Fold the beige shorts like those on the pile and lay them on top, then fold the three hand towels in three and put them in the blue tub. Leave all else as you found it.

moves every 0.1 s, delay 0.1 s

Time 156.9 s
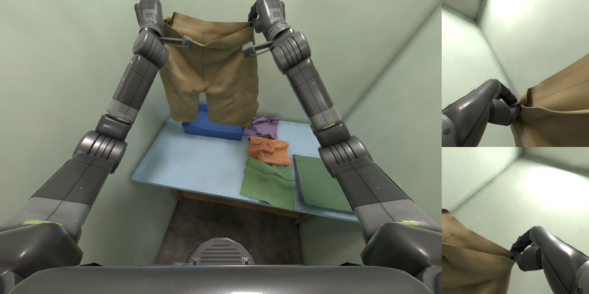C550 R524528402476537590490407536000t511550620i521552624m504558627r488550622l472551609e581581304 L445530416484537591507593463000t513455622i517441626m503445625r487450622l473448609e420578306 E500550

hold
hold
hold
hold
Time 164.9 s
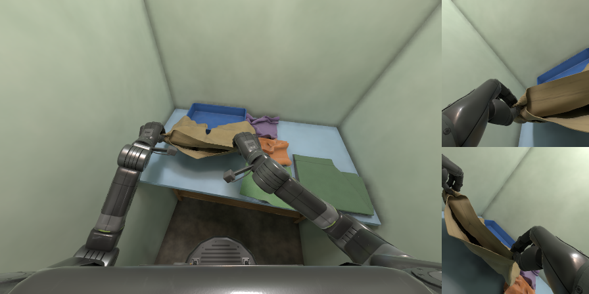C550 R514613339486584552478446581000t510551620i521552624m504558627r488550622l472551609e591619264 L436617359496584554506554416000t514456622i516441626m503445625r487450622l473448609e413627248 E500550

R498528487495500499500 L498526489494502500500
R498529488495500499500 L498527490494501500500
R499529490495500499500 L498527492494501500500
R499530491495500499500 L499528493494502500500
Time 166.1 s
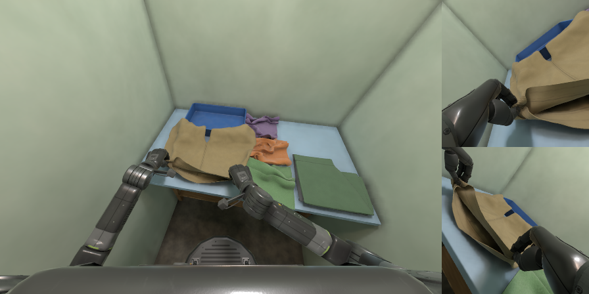C550 R512649325491593535475464590000t510551620i521552624m504558627r488550622l472551609e591624248 L433650347501594533499533406000t514456622i516441626m503445625r487450622l473448609e407626235 E500550

R498522487498500500500 L498516488495501500500
R498516490 L498512491496501501500
R499511493 L499509493497501501500
R500506497
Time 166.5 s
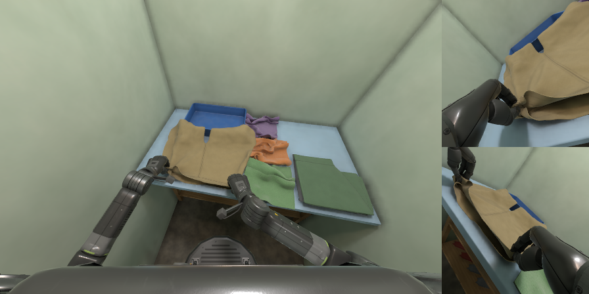C550 R511659320491594533475466591000t510551620i521552624m504558627r488550622l472551609e590626243 L433657342501596526497526404000t514456622i516441626m503445625r487450622l473448609e405625232 E500550

L500501499499500500500
hold
hold
hold
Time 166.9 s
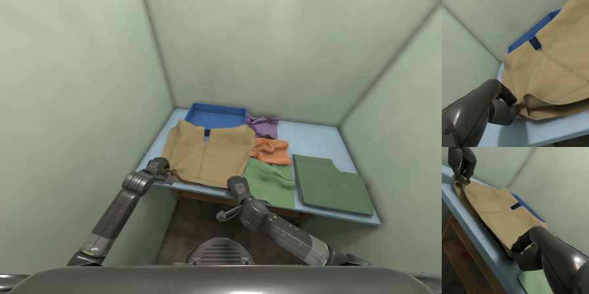C550 R511660319491594533475466591000t510551620i521552624m504558627r488550622l472551609e590626241 L432659341501597525497525403000t514456622i516441626m503445625r487450622l473448609e405625232 E500550

hold
R501500502 L501500502
R501500503
L501500502
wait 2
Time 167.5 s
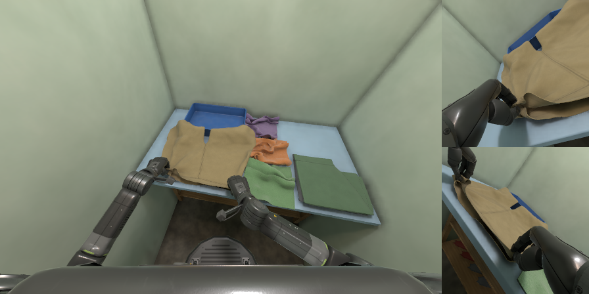C550 R511660320491594533475466591000t510551620i521552624m504558627r488550622l472551609e590626242 L433659342501597525497525403000t514456622i516441626m503445625r487450622l473448609e405625232 E500550

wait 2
R500500498 L499500498
R499500495e502499499 L499500495499500500500
R499501491 L498500492
R499501489 L498500490499500500500
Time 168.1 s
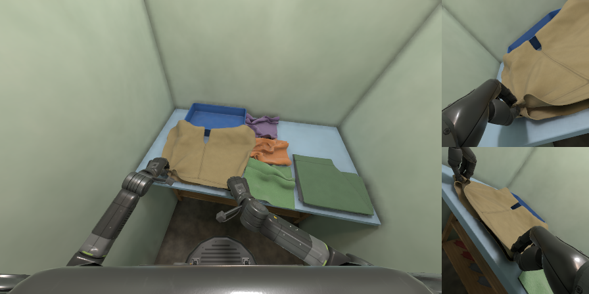C550 R510660319491594533475466591000t510551620i521552624m504558627r488550622l472551609e590626241 L432659340501597524497524403000t514456622i516441626m503445625r487450622l473448609e405625232 E500550

R498501487 L498500488499500500500
R498500487 L498499488
R498500488 L498500488498500500500
R498501488 L498500488
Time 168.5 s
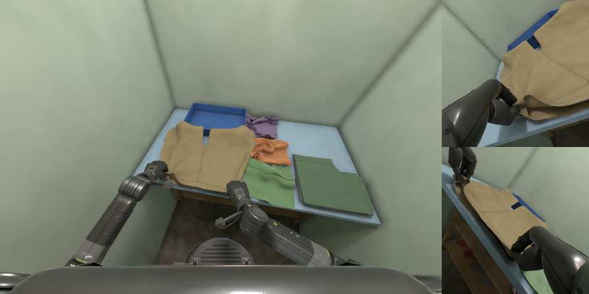C550 R510661314491594533475466591000t510551620i521552624m504558627r488550622l472551609e590626239 L431659336501597523497523403000t514456622i516441626m503445625r487450622l473448609e403624228 E500550

R498501489 L498500488
R498501488 L498500489499500500500
R499501489 L499500490
R499501490 L499500491
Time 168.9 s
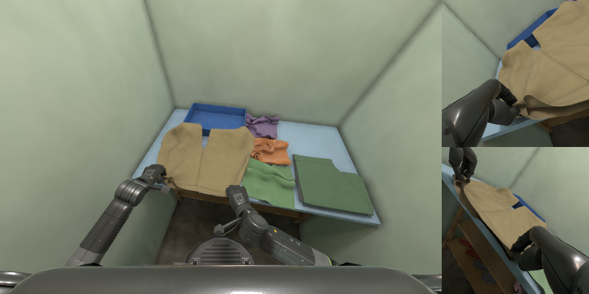C550 R509661309491594533475466591000t510551620i521552624m504558627r488550622l472551609e590627235 L431659331501598522497522402000t514456622i516441626m503445625r487450622l473448609e402623224 E500550

R499501493 L499500493499500501500
R499500496499500500500 L499500496
R500500498
L500500500499500500500
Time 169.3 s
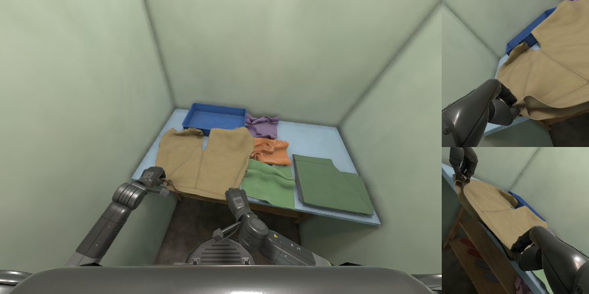C550 R508662306491594533475466591000t510551620i521552624m504558627r488550622l472551609e590627233 L430659328501598521497521402000t514456622i516441626m503445625r487450622l473448609e401622221 E500550

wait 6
Rt508517491i499487494m501488494
Rt506504499i499495498m501493496r500504500l500504500
R500500501t505489504i499504501m500499498r500507500l500509500
Rt504486505i499505501r500508500l500507500
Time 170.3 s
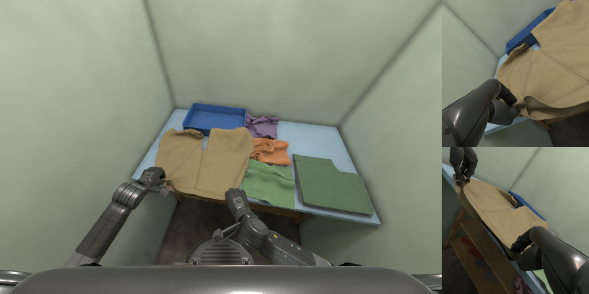C550 R508662306491594533475466591000t511551620i522552625m504558627r488550622l472552609e590627232 L430659328501598520497520402000t514456622i516441626m503445625r487450622l473448609e401622221 E500550

R500500501501501500500t506479505i499510501m500503498r500508500l500508500
R501500501i500505500m500500498r500503500l500502500
Rt501490501i500507500m500506500r500506500l500507500
R501499500t499499500i500501500m500501501r500502500l500503500
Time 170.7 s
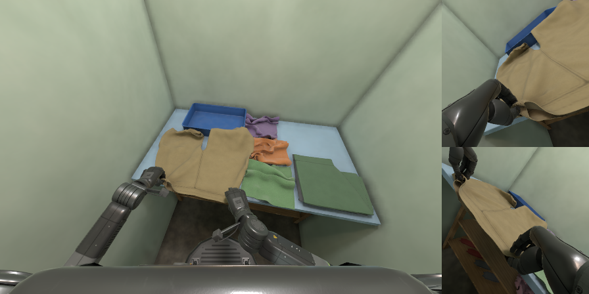C550 R508662306491594533476466591013t516532625i521560626m504560625r488559622l472561609e589627232 L430659328501598520497520402000t514456622i516441626m503445625r487450622l473448609e401622221 E500550

R501497496t499497500i500506500m500507501r500508500l500508500
R501494492t499500499i500501500m500502500r500503500l500502500
R502491490500501500500t500494500i500507500m500507500r500507500l500507500e503498495
R504489491500502500500t500500499i500501500m500501500r500501500l500501500e504498496
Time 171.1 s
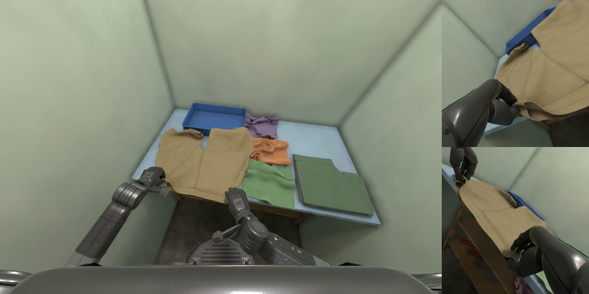C550 R508661304491594533476465591021t515529625i521565626m504565626r488565622l472567609e590627231 L430659328501598520497520402000t514456622i516441626m503445625r487450622l473448609e401622221 E500550

R508486496500503500500t500494500i500506500m500506500r500506500l500506500
R511485502499504500500t500499500i500501500m500501500r500501500l500501500
R516482507499505500500t500493500i500506500m500507500r500507500l500506500
R520480511500506500500t500498500i500501500m500501500r500501500l500501500
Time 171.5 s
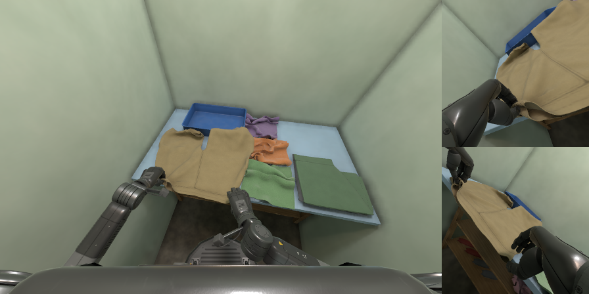C550 R511656302492594534480466592030t515525624i521569626m504569625r488570622l472572610e591626230 L430659328501598520497520402000t514456622i516441626m503445625r487450622l473448609e401622222 E500550

R524479513500506500500t500494500i500506500m500506500r500506500l500506500
R525479515500507500500t500499500i500501500m500501500r500501500l500501500
R525482515500507500500t500495500i500505500m500505500r500505500l500505500
R524485514500507500500t500499500i500501500m500501500r500501500l501501500
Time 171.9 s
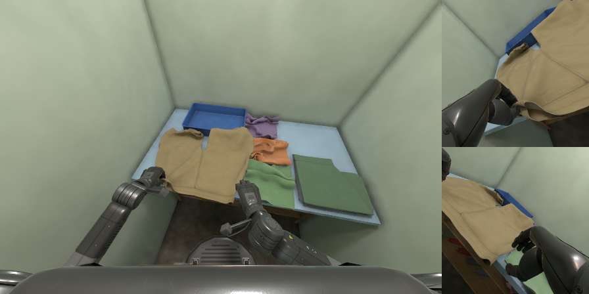C550 R520648307495594534487466593039t515520624i521574626m504574626r488574622l472576610e594624231 L430659328501598520497520402000t514456622i516441626m503445625r487450622l473448609e401622221 E500550

R524487514500506500500t500496500i500504500m500504500r500504500l501504500e512493508
R524489514500505500500t500498500i500501500m500501500r500501500l500501500
R524490515500505500500t500497500i500503500m500503500r500503500l500503500
R524491515500505500500m500501500r500501500
